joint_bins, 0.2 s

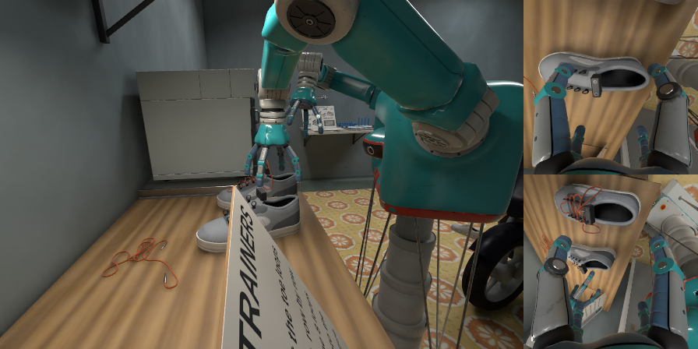R joints 104 45 -68 114 105 -70 -76, 361 3 253, 10 39 -92, -98 19 -2, 126, tips 0 -73 123, 73 0 123, 0 73 123, -73 0 123. L joints 119 66 -109 121 -68 68 -29, 385 217 169, 2 2 -100, -11 -99 -2, 125, tips 0 70 123, 69 0 123, 0 -69 124, -69 0 123. Torso joints 456. Base. Camera 207 803 364, 31 -90 -30, -95 -32 -3

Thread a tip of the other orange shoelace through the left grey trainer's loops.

128 129 128 129 128 128 128 255 128 128 128 128 128 128 128 128 128 128 128 128 129 135 130 118 133 138 113 253 128 128 128 128 128 128 128 128 128 128 128 128 128 128 128 128
